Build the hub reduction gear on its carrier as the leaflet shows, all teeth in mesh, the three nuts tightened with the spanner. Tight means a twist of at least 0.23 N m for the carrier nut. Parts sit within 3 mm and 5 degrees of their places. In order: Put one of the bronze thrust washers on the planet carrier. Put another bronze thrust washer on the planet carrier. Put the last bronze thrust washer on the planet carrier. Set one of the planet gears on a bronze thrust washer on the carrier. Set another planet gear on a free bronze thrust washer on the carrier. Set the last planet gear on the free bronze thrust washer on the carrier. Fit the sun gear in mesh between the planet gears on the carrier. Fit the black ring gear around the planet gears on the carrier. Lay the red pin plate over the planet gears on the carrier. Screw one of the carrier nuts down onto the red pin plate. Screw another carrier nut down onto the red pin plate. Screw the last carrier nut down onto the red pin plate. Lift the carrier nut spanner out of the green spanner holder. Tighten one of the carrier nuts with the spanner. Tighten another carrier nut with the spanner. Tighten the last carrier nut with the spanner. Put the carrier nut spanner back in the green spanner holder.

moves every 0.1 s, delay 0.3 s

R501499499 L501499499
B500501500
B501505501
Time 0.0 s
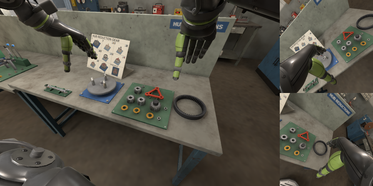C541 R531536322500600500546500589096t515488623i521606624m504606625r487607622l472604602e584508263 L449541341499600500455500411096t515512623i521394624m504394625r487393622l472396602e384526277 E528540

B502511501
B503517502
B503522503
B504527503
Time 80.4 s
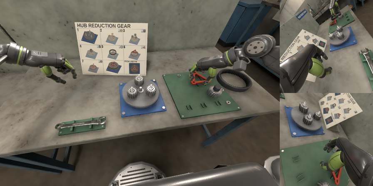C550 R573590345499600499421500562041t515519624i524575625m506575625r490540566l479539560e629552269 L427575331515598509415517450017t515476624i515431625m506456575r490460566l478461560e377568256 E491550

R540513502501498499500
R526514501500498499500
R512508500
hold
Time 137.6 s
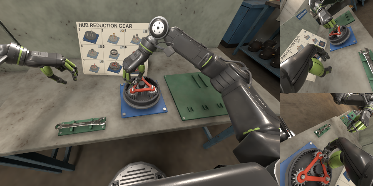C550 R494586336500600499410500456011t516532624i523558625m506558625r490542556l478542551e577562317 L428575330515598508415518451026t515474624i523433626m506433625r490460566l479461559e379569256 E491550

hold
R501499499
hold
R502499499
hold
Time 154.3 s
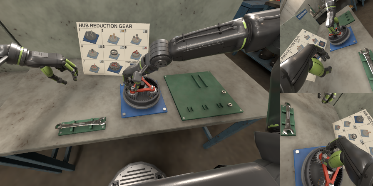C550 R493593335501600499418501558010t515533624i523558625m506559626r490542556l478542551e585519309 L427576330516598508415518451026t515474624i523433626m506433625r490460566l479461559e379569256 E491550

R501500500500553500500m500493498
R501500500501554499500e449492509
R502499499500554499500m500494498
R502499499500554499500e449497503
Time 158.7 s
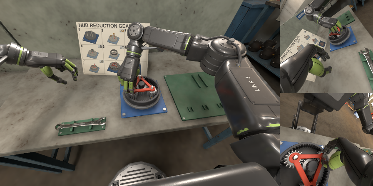C550 R493593334500600500464500407026t515526624i524567625m506567625r490541566l479539560e561543320 L427576330515598508415517451026t515474624i523433626m506433625r490460566l479461559e378569256 E491550

R503499500501501499500t500504500i500495500m500495500
Ri500495500m500495500
Rt500504500i500495500m500495500
Rt500499500m500500499
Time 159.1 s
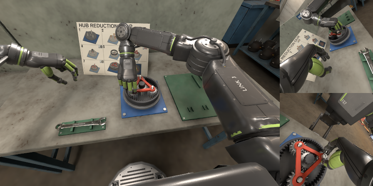C550 R493593334500600500506500400017t515530624i524563625m506562625r490541566l479539560e550543320 L428576330515598508415518450026t515474624i523433626m506433625r490460566l479461559e379569256 E491550

Rt501504499i499498499m500498499
Rt501508498i499497499m500496498r500500497l500500498
R501500499500507500500l501500497
R501500499501527500500t501508498i499495499r500500497e522499501
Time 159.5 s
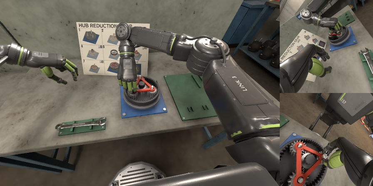C550 R493593335501600500505500400013t515531625i524559626m506560626r490541566l479539560e550543320 L428576330516598508415518451026t515474624i523433626m506433625r490460566l479461559e379569256 E491550

R502500499501545500500i499495498r500500497l501501497
R502499499500553501500t501508498i499495498r500500497e551498496
R502499499500554501500t502509498i499494498m499496499r500500497l500500498
R502499499500554501500t502511497r500500497l500500498
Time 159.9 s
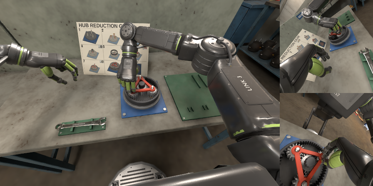C550 R493593335501600501479501402010t515533624i524559626m507558625r490540563l479539557e554543320 L428576330516598508415518450026t515474624i523433626m506433625r490460566l479461559e379569256 E491550

R502499499500553501500m500495498l500500498e544488487
R501500499500551501500m500496498r500501497l500501498
R501500499501548501500i498493498l500501498e525469485
R501499499501541501500
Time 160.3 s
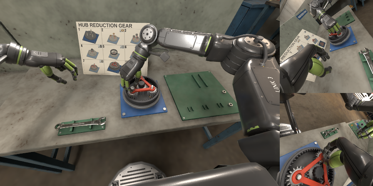C550 R493592335501600500415501447010t514534624i524559626m506558625r490540559l479540554e575541318 L427575330515598508415518451026t515474624i523433626m506433625r490460566l479461559e378569256 E491550

R501499499500535501500t503510497r499501499l500501499e503465489
R501500499500531500500
R501500499500530500500
R501500499500530500500t502508498i499494498m500497499r500501499e490479495
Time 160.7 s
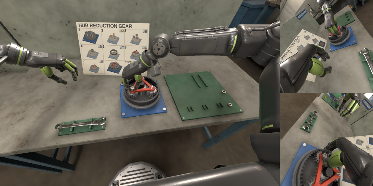C550 R493593335501600501401501511010t514534624i524559626m506558625r490541557l478541552e586529312 L427576330515598508415518450026t515474624i523433626m506433625r490460566l479461559e378569256 E491550

R501500499500530500500t502510497e494498501
R501500499500531500500t502509497r500501499e496512507
R501500499500538500500t503510497i499493497e490519512
R501500500500546500500
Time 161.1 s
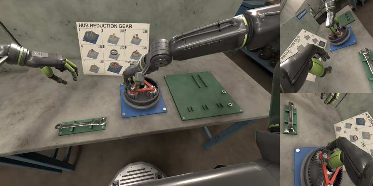C550 R493593335501600500415501553010t514533624i524559626m506558625r490542556l478542551e583516309 L427576330516598508415518451026t515474624i523433626m506433625r490460566l479461559e378569256 E491550

R500500500501551500500
R500500499501553500500t502510497
R500500499500554500500e448495507
R500500500500554500500
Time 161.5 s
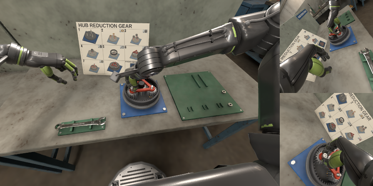C550 R493593335500600499460501592009t515533624i524559625m506557625r490543556l478542551e578521312 L427575330515598508415517450026t515473624i523433626m506433625r490460566l479461559e378569256 E491550

R501500500500554499500e450501502
R501500499500554499500e454502499
R501500499500554499500
R501500499499554500500e465507498
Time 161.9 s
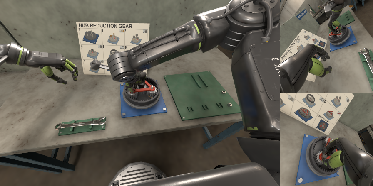C550 R493593335499600500529500596010t513533624i524558625m506557625r490543556l478542551e558519315 L427576330515598508415517451026t515474624i523433626m506433625r490460566l479461559e378569257 E491550

R501500499499553500500t505511497i499495499
R501500499500552500500
R501500499499538500500t502505499i499498499m500499499e486511500
Rt499500500i500500499m500500499
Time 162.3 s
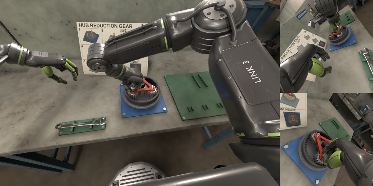C550 R493593335500600500593500537010t513533624i524558625m506557625r490543556l478542551e541521315 L428576330515598508415518450026t515473624i523433626m506433625r490460566l479461559e379569257 E491550

Rt500497500i500502499m500502500e499506502
R501499499499498500500t500495500i500504500m500504500
R501499499499485501500t501493500i500507500m500510500r500499502l500499502
R501499499500464500500t502494500i500506501m500509500r500499504
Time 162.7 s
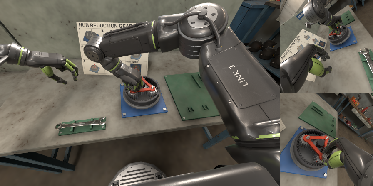C550 R493593335500600500600500495011t513532624i524559625m506558625r490543556l478542551e536524314 L428576330515598508415518451026t515474624i523433626m506433625r490460566l479461559e379569256 E491550

R501499498500451500500t502498500m500505500r500497505l501498505
R501499498500448500500r500499506l500499504
R501499499500448500500i500501500l500500503
R500499500500447501500r500500504l500500502
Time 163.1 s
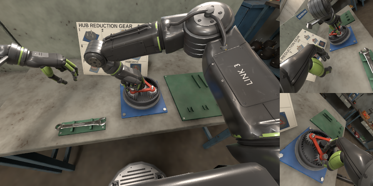C550 R493594335500600500595500531026t514525624i524566625m506567625r490542559l478541553e538524315 L428576330516598508415518451026t515474624i523433626m506433625r490460566l479461559e379569256 E491550

R498499502500447501500m501503501e539493498
R495499504500447502500i501496499r500500502l500500501
R492499505499446502500i503495499m501510504l500500501e548501496
R493501504499446501500i504496499r500500501e549506495
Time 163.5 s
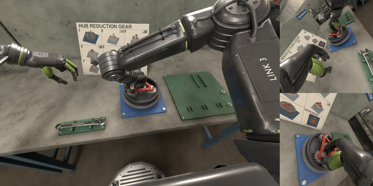C550 R494594334502600500546500589025t515526624i521571626m505561623r490540564l478540557e550519316 L427575331515598508415518451026t515474624i523433626m506433625r490460566l479461559e378569257 E491550

R499500500499448501500i501499500m500501500e549509493
R503499498499450501500i500501500
R504499498500455501500l501499501
R503500500499461501500m500499500e522508494
